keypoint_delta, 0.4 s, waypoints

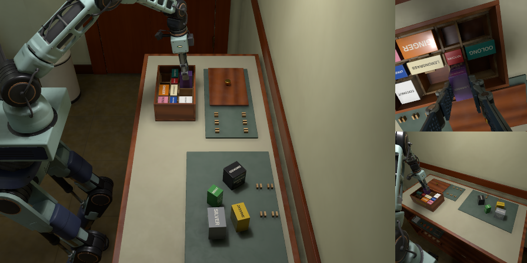R -45 954 1297, 12 99 1, -1 0 100, 31. Base. Camera 1077, 0 71 71, 100 -1 0

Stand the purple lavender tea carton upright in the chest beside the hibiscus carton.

R500533499500500512500500489 B500500500
